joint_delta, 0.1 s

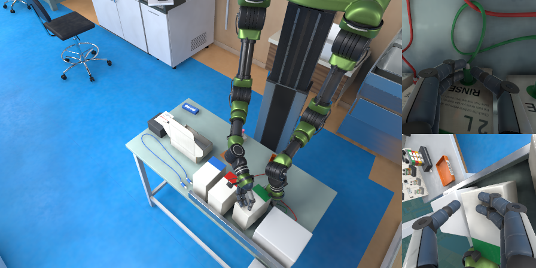R joints -21 20 67 69 -31 96, 680 102 1056, 47 40 -79, -39 -71 -59, 28, tips 0 -24 145, 12 24 147, -12 19 145. L joints -9 9 75 -23 -73 -103, 529 156 917, -5 -26 -96, 46 85 -26, 7, tips 0 11 142, 12 -13 145, -12 -14 146. Torso joints 841. Base. Camera 1249 206 2206, -55 -33 -77, -51 86 0

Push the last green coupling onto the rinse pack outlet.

R498498487521505478520t500500500i500505501m500534504 L500501502501502500502t500508502i500494501m500496500 T499 B500500500
